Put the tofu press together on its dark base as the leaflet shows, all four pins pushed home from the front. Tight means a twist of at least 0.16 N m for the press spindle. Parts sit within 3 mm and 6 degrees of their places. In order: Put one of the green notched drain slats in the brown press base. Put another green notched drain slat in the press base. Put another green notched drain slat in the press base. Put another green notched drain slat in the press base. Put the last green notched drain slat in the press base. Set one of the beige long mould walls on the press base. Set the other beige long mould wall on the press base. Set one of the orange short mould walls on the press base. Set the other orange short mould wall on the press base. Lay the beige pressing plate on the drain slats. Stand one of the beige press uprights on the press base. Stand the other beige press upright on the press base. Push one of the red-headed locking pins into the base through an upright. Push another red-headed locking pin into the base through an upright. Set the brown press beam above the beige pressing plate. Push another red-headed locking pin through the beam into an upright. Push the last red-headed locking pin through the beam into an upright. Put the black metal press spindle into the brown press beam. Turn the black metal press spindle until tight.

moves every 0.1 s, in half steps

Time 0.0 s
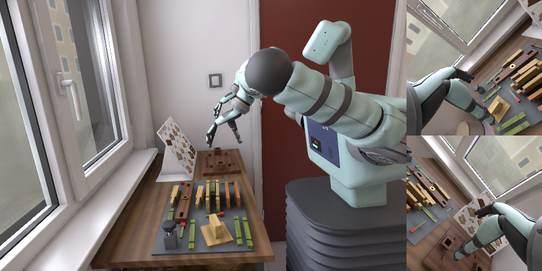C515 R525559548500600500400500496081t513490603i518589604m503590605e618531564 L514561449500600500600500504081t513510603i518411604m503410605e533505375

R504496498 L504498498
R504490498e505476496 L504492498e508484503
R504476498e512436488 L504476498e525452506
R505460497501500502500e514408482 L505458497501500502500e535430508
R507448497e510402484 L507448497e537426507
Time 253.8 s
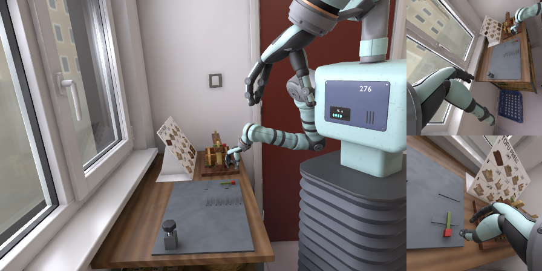C515 R528618526497600499422499563009t523523605i518560605m505529564e620590518 L532515355500600500571500430081t513510603i518411604m503410605e612493315

R508526484494558512500e495510478
R508526484494558512500e491512479
R509528485496554511500e487514480
R506526488499540508500e487510487
R504522492499526506500e491504495
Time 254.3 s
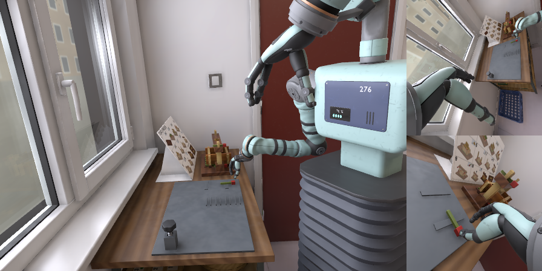C515 R529626522486599499462495593009t523523605i518560605m505529564e618593513 L532515355500600500571500430081t513510603i518411604m503410605e612494315

R503512498e494500499
R503502500498504501500e498500501
hold
R500496500500500500500
hold
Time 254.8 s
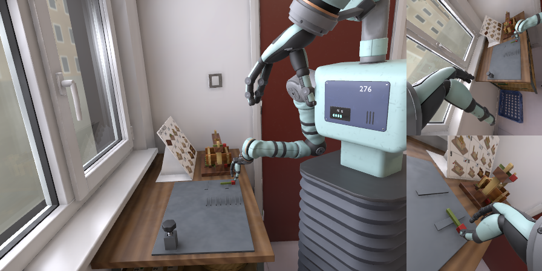C515 R529628522484599500468495595009t523523605i518560605m505529564e617593513 L532515355500600500571500430081t513510603i518411604m503410605e612493315

Rt500494500
R503498500
hold
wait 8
R501498502
R500498503
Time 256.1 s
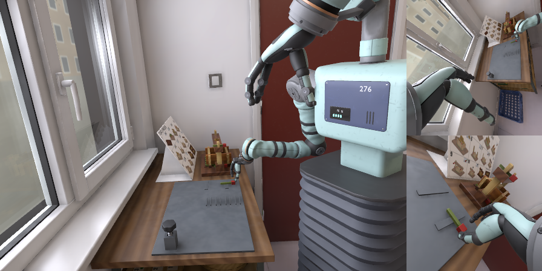C515 R529628522485599500468495595015t523517605i518560605m505529564e617593513 L532515355500600500571500430081t513510603i518411604m503410605e612493315

hold
R501498502
hold
hold
R501512502e500492523
R501526504500498503500e500486538
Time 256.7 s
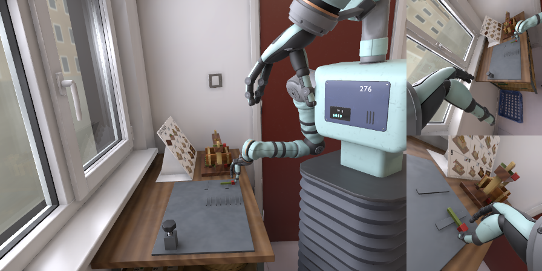C515 R529630522484599500468495595015t523517605i518560605m505529564e617592515 L532515355500600500571500430081t513510603i518411604m503410605e612493315

R501526504e501488530
R502520503500498503500e501494514
R501508502
hold
Rt502500500
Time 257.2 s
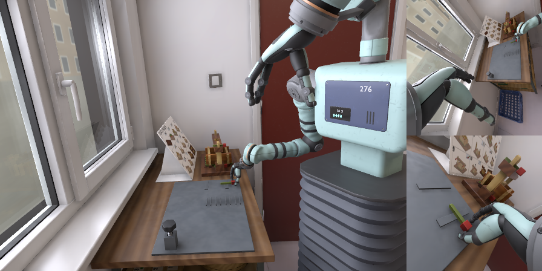C515 R529634522482598500467494594014t523518605i518560605m505529564e617591519 L532515355500600500571500430081t513510603i518411604m503410605e612494315

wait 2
R501496502t502500500
R501494502
Rt500500499
Rt498500500
Rt497500500
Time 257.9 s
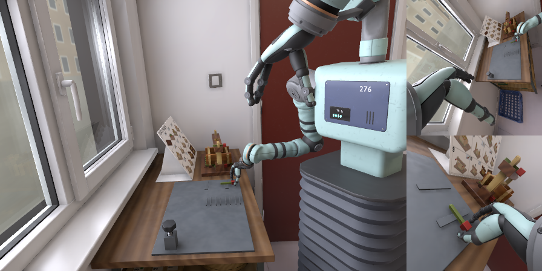C515 R529634522483598500467494594014t524518604i518560605m505529564e617591519 L532515355500600500571500430081t513510603i518411604m503410605e612494315

hold
Rt498506501i500497501
Rt498507500i501495500
Rt499510499i501493499
Rt500511498i500493499
Rt501510498i500493498
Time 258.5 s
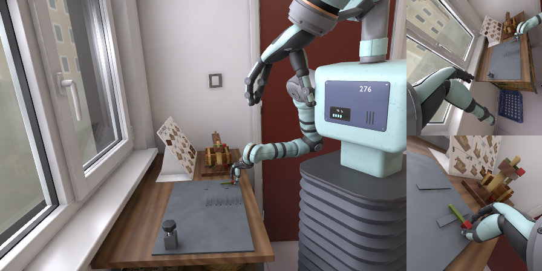C515 R529634522483598500467494594002t522527604i519554605m505529564e617591519 L532515355500600500571500430081t513510603i518411604m503410605e612494315

Rt501510498i499494498
Rt501510497i499494498
Rt501510497
Rt501510497
Ri500493498
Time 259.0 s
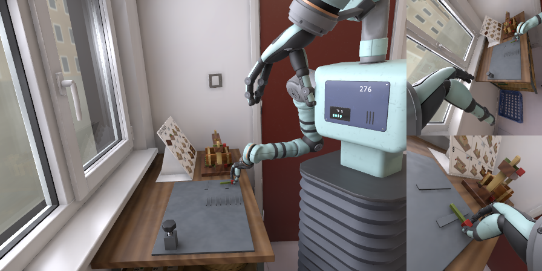C515 R529634523483598500467494594000t523531604i518555605m505529564e617591519 L532515355500600500571500430081t513510603i518411604m503410605e612494315

hold
hold
R503482508
R508464519
R515454544
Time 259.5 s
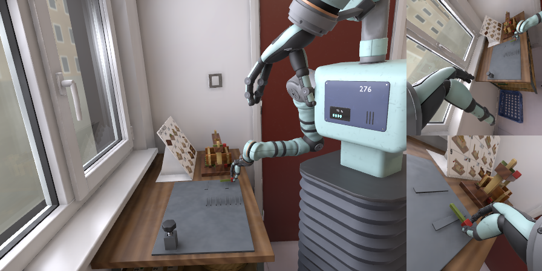C515 R529630524482598500467494594000t523531604i519555605m505529564e618590519 L532515355500600500571500430081t513510603i518411604m503410605e612493315

R522448569e524468543
R528442587e529456556
R532438598e533448558
R532436602e535442557
R531436603e535434554
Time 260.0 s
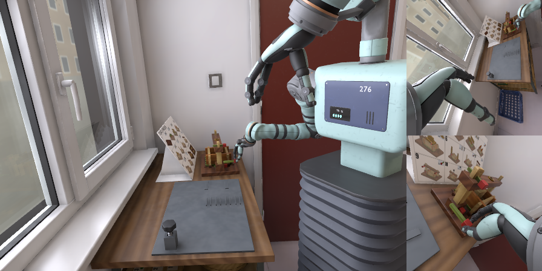C515 R537614548483598499467495594000t523531604i519555605m505529564e627577534 L532515355500600500571500430081t513510603i518411604m503410605e612494315

R532444605503500500500e536430548
R533450606e535430541
R535456608e529452520
R536462612501500502500e520482499
R535474615504500502500e511502491
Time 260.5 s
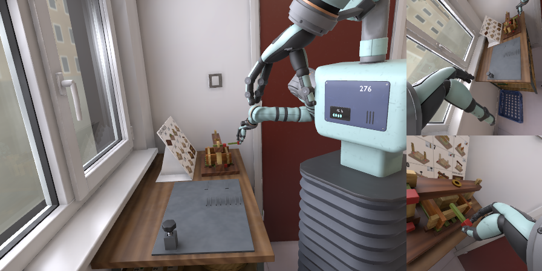C515 R546601579482598500466494594000t523531604i519555605m505529564e635563542 L532515355500600500571500430081t513510603i518411604m503410605e612493315

R537484614e499508496
R536490617e493492511
R528494616504500502500
R497498605
R463500588
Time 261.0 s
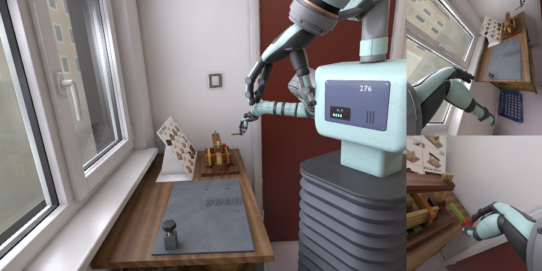C515 R552599610481598502466492594000t523531604i519555605m505529564e631559547 L532515355500600500571500430081t513510603i518411604m503410605e612493315

R445498556503500500500
R442498523
R453498505
R468498498
R485496497
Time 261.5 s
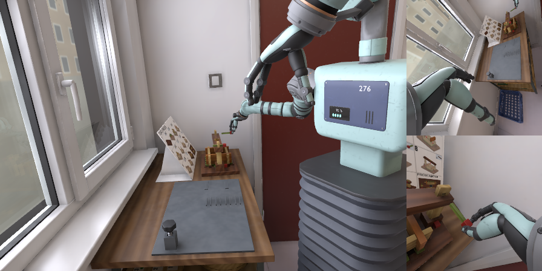C515 R539599619481598502466491593000t523531604i519555605m505529564e617559554 L531515355500600500571500430081t513510603i518411604m503410605e612493315

hold
hold
hold
R502498499
hold
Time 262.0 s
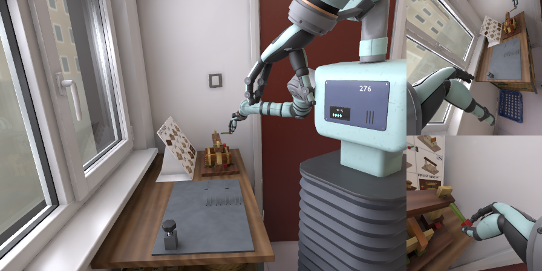C515 R538599619481598503466491593000t523531604i519555605m505529564e617559554 L532515355500600500571500430081t513510603i518411604m503410605e612493315

hold
R502496496
hold
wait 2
R500496497501502502500
R498494497501504502500
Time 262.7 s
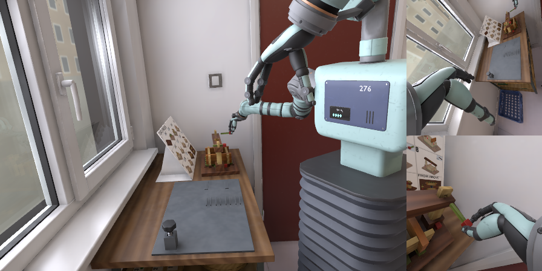C515 R538599618480598503466490594000t523531604i519555605m505529564e617560553 L532515355500600500571500430081t513510603i518411604m503410605e612493315

R496494498
R493494498
R492496499
R492496499
R490496497
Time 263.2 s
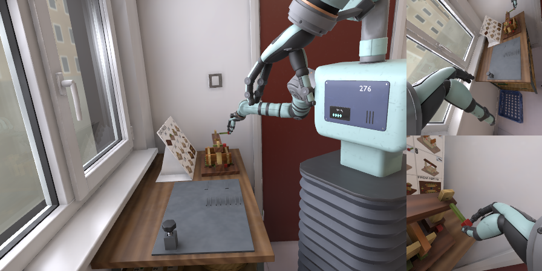C515 R536599618480598504468490594000t523531604i519555605m505529564e615560554 L532515355500600500571500430081t513510603i518411604m503410605e612493315

R490496497
R492496499
R492496499
R492496499
R492496499
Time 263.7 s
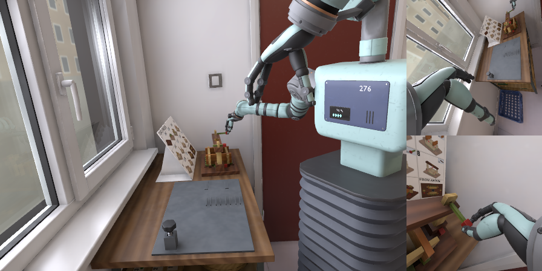C515 R533599618480598503467490594000t523531604i519555605m505529564e612560554 L532515355500600500571500430081t513510603i518411604m503410605e612493315

R492496499
R490496497
R493496498
hold
hold
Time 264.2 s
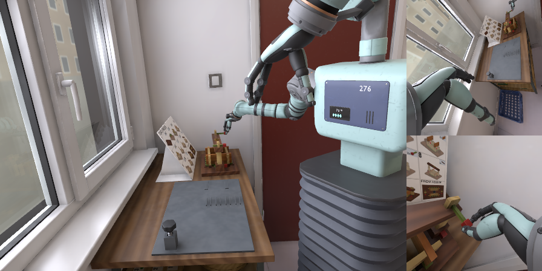C515 R530599618480598504467490594000t523531604i519555605m505529564e610561555 L532515355500600500571500430081t513510603i518411604m503410605e612493315

hold
hold
hold
R504494499
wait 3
R493496498
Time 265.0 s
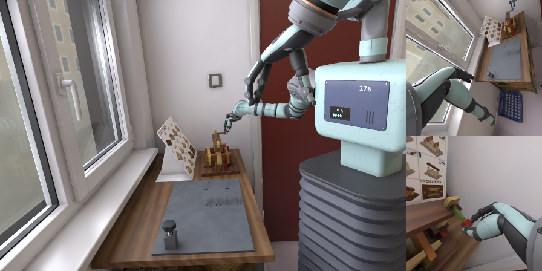C515 R530599618480598504467490594000t523531604i519555605m505529564e610560555 L532515355500600500571500430081t513510603i518411604m503410605e612493315

R483496498
R479496499
R478496497
R480494498
R486496498
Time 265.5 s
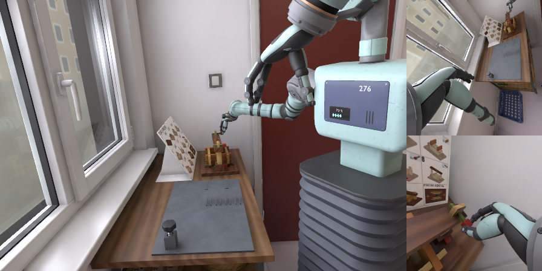C515 R524598618481598504467490594000t523531604i519555605m505529564e605561556 L531515355500600500571500430081t513510603i518411604m503410605e612493315

R489496499
R493496498
R499496498
hold
hold
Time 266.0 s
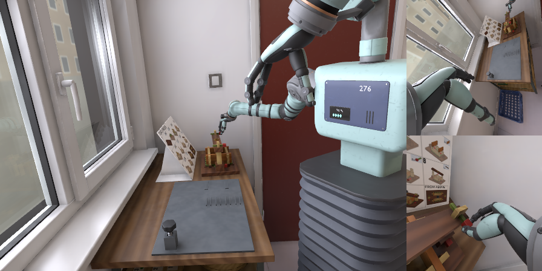C515 R523598618480598504467490594000t523531604i519555605m505529564e603561556 L532515355500600500571500430081t513510603i518411604m503410605e612493315

Rt505495500i500503500
Rt505495499
Rt505496499
Rt501495500i500504500
Rt497497501i499503500
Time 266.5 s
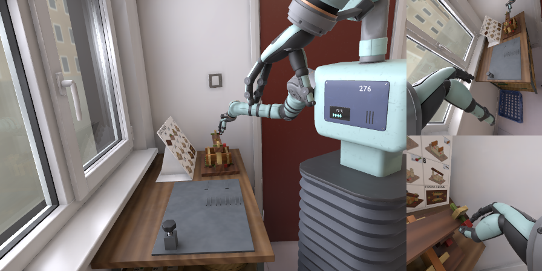C515 R523599618480598504467490594006t528525603i519559605m505529564e603561556 L532515355500600500571500430081t513510603i518411604m503410605e612493315

Rt495497501i499502500
Ri499500500
Rt497499501
hold
hold
R502476499t490493500i500503500m499517532
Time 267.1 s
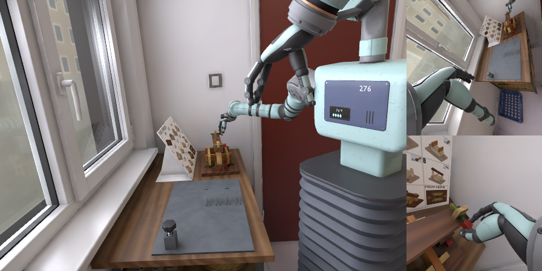C515 R523599618480598504467490594009t523523605i518560605m505529564e603561556 L532515355500600500571500430081t513510603i518411604m503410605e612493315

R499456496t490487500i500509500m499540541
R488446479t492487499i500510500m499538532
R472442458i500507500m499526511
R452460433t499496500m500511502
R437484412500498500500
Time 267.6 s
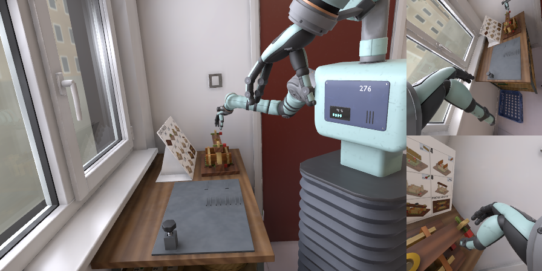C515 R516587609480598504468490594047t513510604i518570605m503567604e601558558 L532515355500600500571500430081t513510603i518411604m503410605e612493315

R431500404500496500500
R430506402499496498500
R431506404499496498500e444514491
R431506404499494498500e440512489
R433506403499494498500e435516483
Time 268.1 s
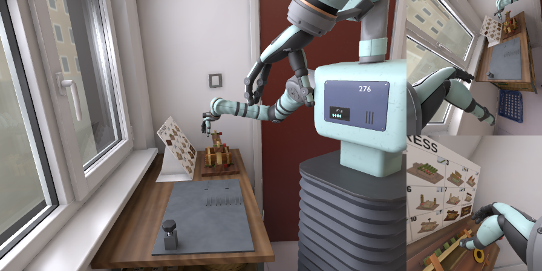C515 R496589582482598503464490593049t513509605i518570605m504570605e586563555 L531515355500600500571500430081t513510603i518411604m503410605e612493315

R433506403499494498500
R434506401499492498500
R438506399497492500500
R442506398499492498500
R448506396499492498500
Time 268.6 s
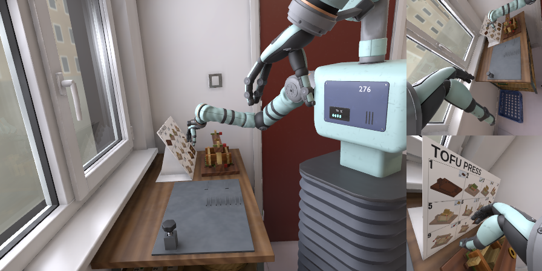C515 R477592554483599502458491590049t513509605i518570605m504570605e566568546 L531515355500600500571500430081t513510603i518411604m503410605e612493315

R453506392499490498500e440514453
R458508390499490498500e442514449
R464508388499490498500e447518443
R470508386498488497500e450518437
R475506385499488496500e453516435
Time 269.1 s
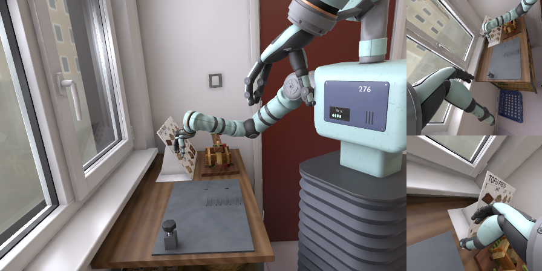C515 R465595523486599500449493586049t513509605i518570605m504570605e551573530 L532515355500600500571500430081t513510603i518411604m503410605e612493315

R481506383500488497500e459514433
R488506382499486498500e465514431
R493506383499486496500e470512430
R498508382499486496500e471512428
R502508381499486496500e477508429
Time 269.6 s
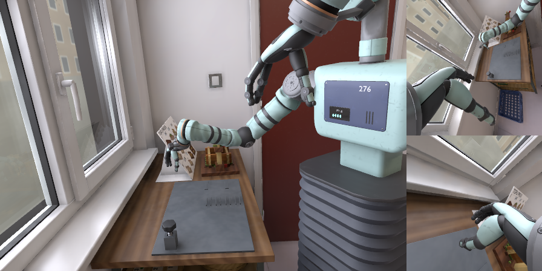C515 R461598490490599499439494579049t513509605i518570605m504570605e541577511 L532515355500600500571500430081t513510603i518411604m503410605e612493315

R506506383499484496500
R509506383499484496500
R511508382500484497500
R511506382502484496500e480490429
R509506383501482494500e478482431
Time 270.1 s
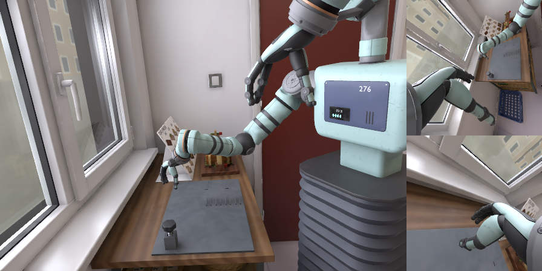C515 R463601456494600499427496569049t513509605i518570605m504570605e536577490 L532515355500600500571500430081t513510603i518411604m503410605e612493315

R508508384501482494500e481478428
R507506387499482496500e484472428
R509506396499482496500e486470432
R508504414500486497500e490470442
R507502438500490497500
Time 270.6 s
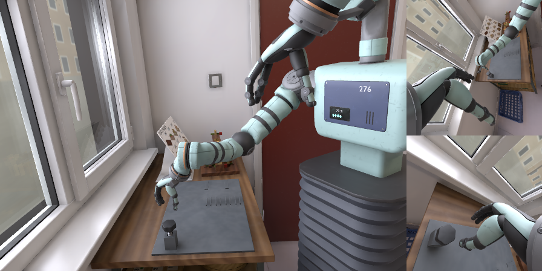C515 R465604426499600500417499556049t513509605i518570605m504570605e532570471 L532515355500600500571500430081t513510603i518411604m503410605e612493315

R504504463499492498500
R502508480
R502504493
R501498502500500500500
hold
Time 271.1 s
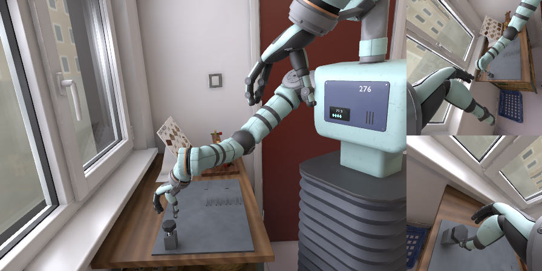C515 R465605420500600500415500553049t513509605i518570605m504570605e532568467 L532515355500600500571500430081t513510603i518411604m503410605e613493315

hold
hold
hold
R502498503
R501498504
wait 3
R502514503
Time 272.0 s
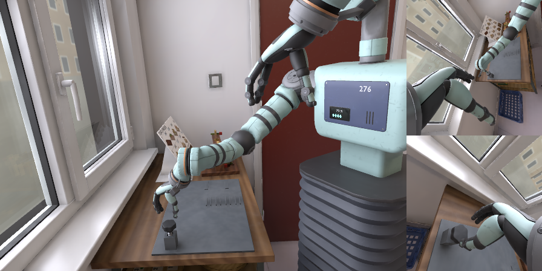C515 R465606421500600500415500553049t513509605i518570605m504570605e532568467 L532515355500600500571500430081t513510603i518411604m503410605e612493315

R502530503
R502536503
R502536503
R502528503498502501500
R501518502
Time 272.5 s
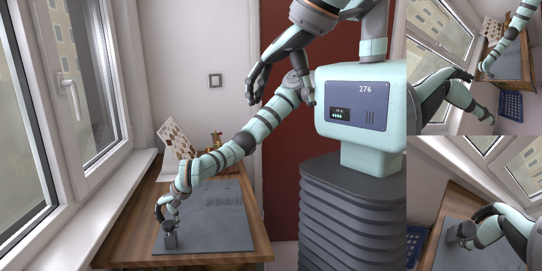C515 R465615421500600500416500554049t513509605i518570605m504570605e533570467 L532515355500600500571500430081t513510603i518411604m503410605e612493315

R501508502
hold
R502496503
hold
Rt501507500i500494500m500495500
Rt500509500i501497501m499497501
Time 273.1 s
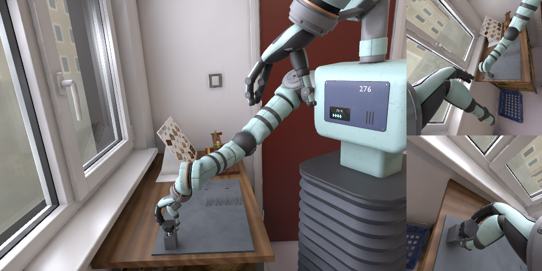C515 R465616421500600500416500554046t513510605i518569605m504569605e533570467 L532515355500600500571500430081t513510603i518411604m503410605e612493315

Rt500508501i502497501m499497501
Rt500507500i501497501m499497501
Rt500509500i501497501m500497501
Rt499511499i501497501m500497501
Rt499512499m500497501
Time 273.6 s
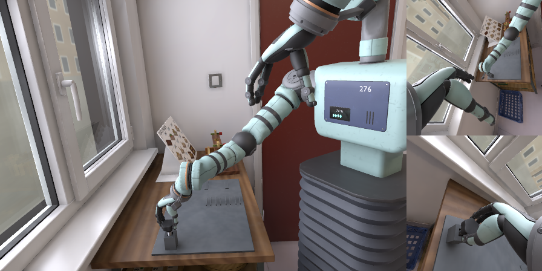C515 R465616421500600500416500554036t513518606i520567607m503566607e533570467 L532515355500600500571500430081t513510603i518411604m503410605e612493315

Rt498512498
Rt499512498m500497501
Ri499497500
Rm500496501
hold
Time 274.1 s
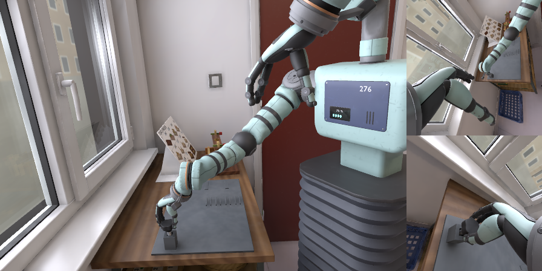C515 R465616421500600500416500554035t511520606i520568607m502568609e533570467 L532515355500600500571500430081t513510603i518411604m503410605e612493315

hold
hold
hold
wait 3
R501480502
R501460502
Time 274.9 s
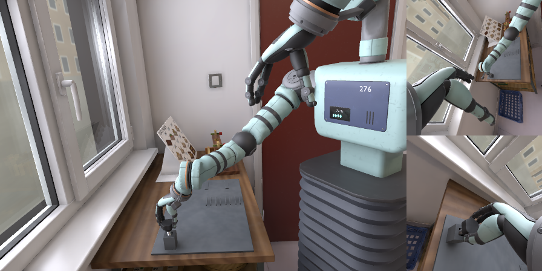C515 R465615421500600500416500554035t511521606i520569607m502568610e533570467 L532515355500600500571500430081t513510603i518411604m503410605e612493315

R502434503e490490503
R506414511500498500500
R514410540500492500500
R522418572501484502500
R529436594501480502500
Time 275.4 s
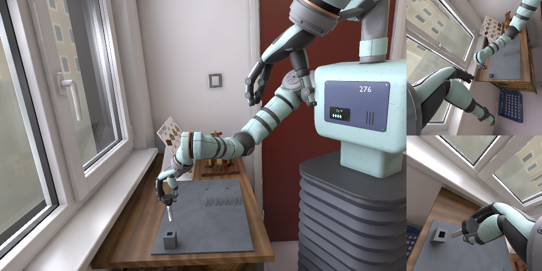C515 R467594429499600499412499548035t511521606i520569607m502568610e533573475 L532515354500600500571500430081t513510603i518411604m503410605e613493315

R532454608501480502500e520532589
R531462613503480500500e520526596
R532464615503480500500e523520594
R534464613501480502500e529514594
R534464611501480502500e530504596
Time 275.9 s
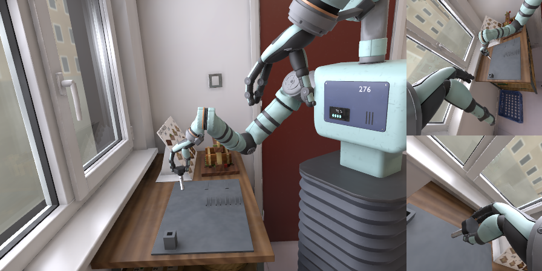C515 R476584459497600499405497530035t511521606i520569607m502568610e541580501 L532515355500600500571500430081t513510603i518411604m503410605e612493315

R534466613503480500500e536496599
R535468615502482499500e541490600
R535472615500482500500e550486598
R534474613501480502500e561486592
R534476613501480502500e566488580
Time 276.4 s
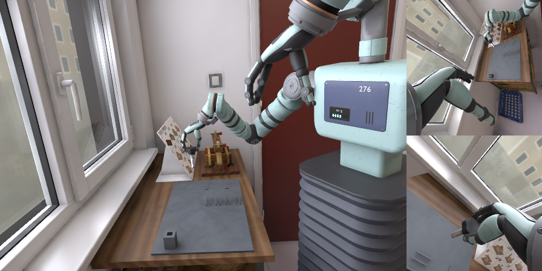C515 R485576491496600499401496511035t511521606i520569607m502568610e554578528 L532515355500600500571500430081t513510603i518411604m503410605e612493315

R535480615501480502500e572492565
R536484612501480502500e573496550
R534486613501480502500e567498536
R534490613501482502500e560500527
R537492614501482502500e552498520
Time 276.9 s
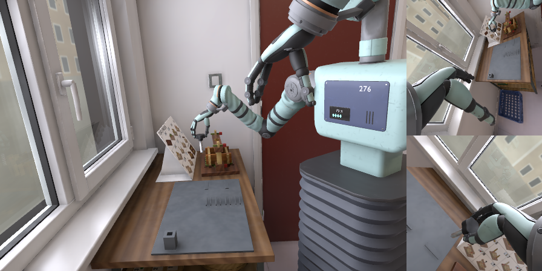C515 R494573522494600498400494492035t511521606i520569607m502568610e574577541 L532515355500600500571500430081t513510603i518411604m503410605e612493315

R537496614501480502500e542496518
R534500613501480502500e534492517
R534502613502480499500e524488517
R534502613502480499500e517482518
R536504612501482502500e511480520
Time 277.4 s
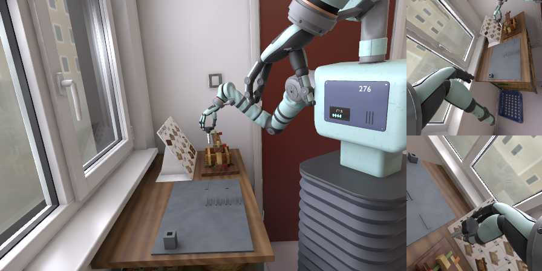C515 R504573555494600496404493473035t511521606i520569607m502568610e583574546 L532515355500600500571500430081t513510603i518411604m503410605e612493315

R536504612501482502500e503474523
R533506609500480500500e494466525
R531504603500482500500e487460526
R526504581503486500500
R520504558503490500500
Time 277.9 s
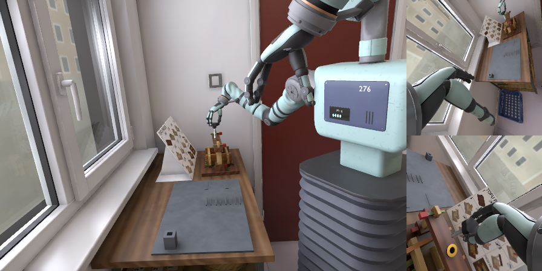C515 R512575583492600494410491457035t511521606i520569607m502568610e582565553 L532515355500600500571500430081t513510603i518411604m503410605e612494315

R513506536502494499500
R509506521502496499500
R505502509
R503498500
hold
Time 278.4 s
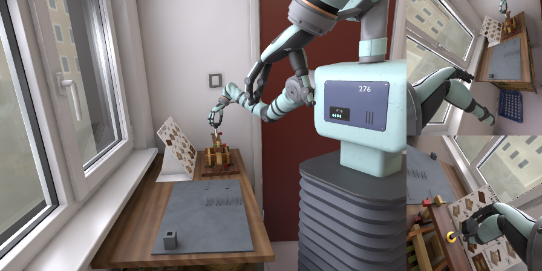C515 R514577589493600494412491454035t511521606i520569607m502568610e580562554 L532515355500600500571500430081t513510603i518411604m503410605e612494315

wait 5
R503496498
hold
hold
hold
R502496499503502500500
R502500496506504501500
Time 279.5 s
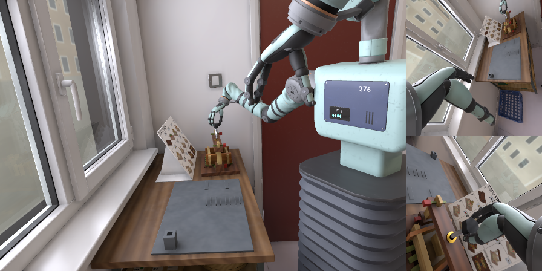C515 R514577589493600495411492454035t511521606i520569607m502568610e581563554 L532515355500600500571500430081t513510603i518411604m503410605e612493315

R501502494506502501500
R502500496506502501500
R502502499
R502506499
R503506498
